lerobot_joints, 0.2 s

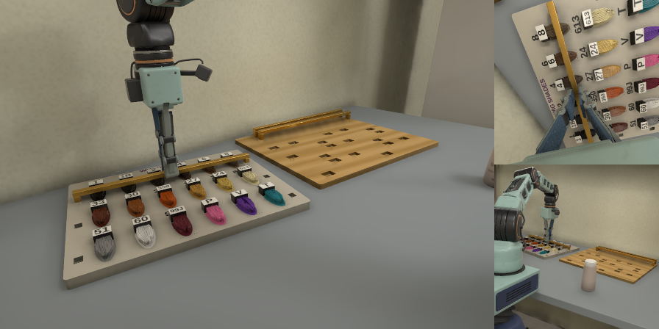R joints -28 62 -20 44 18 75 115, 666 240 46, 0 1 -100, -98 19 0, 11. Torso joints 352. Base. Camera 147 448 275, 73 -56 -40, -62 -79 -4
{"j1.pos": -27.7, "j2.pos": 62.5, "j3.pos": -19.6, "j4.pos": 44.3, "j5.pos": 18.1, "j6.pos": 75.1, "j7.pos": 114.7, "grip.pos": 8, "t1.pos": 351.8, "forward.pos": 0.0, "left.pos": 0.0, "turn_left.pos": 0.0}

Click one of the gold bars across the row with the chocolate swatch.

{"j1.pos": -27.9, "j2.pos": 62.7, "j3.pos": -19.8, "j4.pos": 43.5, "j5.pos": 17.8, "j6.pos": 75.9, "j7.pos": 115.1, "grip.pos": 15, "t1.pos": 352.0, "forward.pos": 0.0, "left.pos": 0.2, "turn_left.pos": 0.0}
